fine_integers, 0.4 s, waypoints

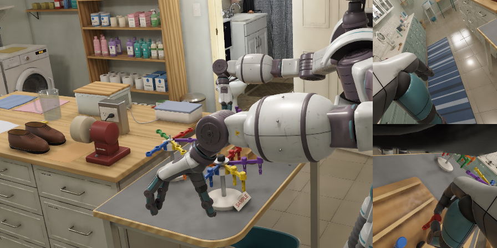R 627 -547 132, 0 1 -100, -22 98 1, 6, tips 24 38 133, 27 73 135, 9 54 83. L 423 601 335, 0 0 -100, -100 0 0, 119, tips 21 14 152, 30 -130 154, 6 -130 154. Base. Camera 2 1582 952, 35 -87 -35, -94 -33 -9
62674,-54694,13242,3395,-31201,-144,566,2422,3780,13292,2674,7336,13523,860,5438,8307,42279,60070,33540,-22219,22207,11,11900,2149,1358,15193,2991,-12966,15358,582,-13019,15446,0,0,0

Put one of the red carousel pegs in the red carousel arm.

65018,-50807,19735,-508,-31350,-159,0,2508,4516,13055,2790,6550,13157,861,5536,7950,42305,60101,33518,-22219,22207,17,11900,2149,1358,15193,2991,-12965,15358,582,-13018,15446,5,6,2
